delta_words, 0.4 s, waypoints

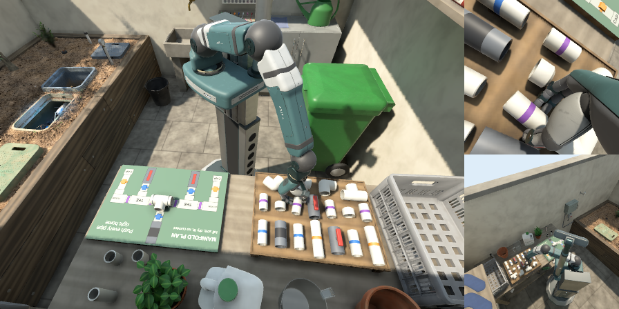R 235 767 361, 57 80 -20, -75 60 26, 36, tips 15 21 124, 24 72 126, 6 73 125. Base. Camera 1732, -2 79 61, 100 2 0

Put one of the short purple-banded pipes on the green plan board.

R right 1 down 1 close 6t500505500i500494500m500495500 B500500500
